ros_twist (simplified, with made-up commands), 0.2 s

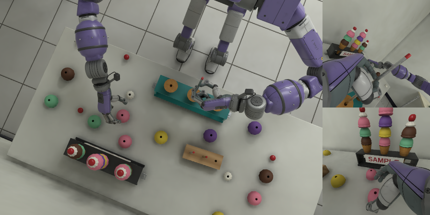R 593 -210 817, 0 57 -82, 100 0 0, 66, tips 15 6 124, 24 87 126, 7 87 126, -10 40 66. L 415 36 1007, -49 -84 -24, -87 50 0, 0, tips 17 -35 106, 19 -54 108, 7 -45 64, -10 -42 57. Base. Camera 695 16 2256, -12 -5 -99, -37 93 0

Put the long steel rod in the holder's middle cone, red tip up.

right_twist: {linear: {x: 0.000, y: 0.000, z: 0.000}, angular: {x: 0.00, y: 0.00, z: 0.00}}
right_gripper: {position: 0.066}
right_thumb: {thumb_x: 0.000, thumb_y: 0.000, thumb_z: 0.000}
right_index: {index_x: 0.000, index_y: 0.000, index_z: 0.000}
right_middle: {middle_x: 0.000, middle_y: 0.000, middle_z: 0.000}
right_ring: {ring_x: 0.000, ring_y: 0.000, ring_z: 0.000}
left_twist: {linear: {x: -0.002, y: 0.010, z: -0.004}, angular: {x: 0.00, y: 0.00, z: 0.00}}
left_gripper: {position: 0.000}
left_thumb: {thumb_x: 0.000, thumb_y: 0.000, thumb_z: 0.000}
left_index: {index_x: 0.000, index_y: 0.000, index_z: 0.000}
left_middle: {middle_x: 0.000, middle_y: 0.000, middle_z: 0.000}
left_ring: {ring_x: 0.000, ring_y: 0.000, ring_z: 0.000}
cmd_vel: {linear: {x: 0.000, y: 0.000}, angular: {z: 0.00}}
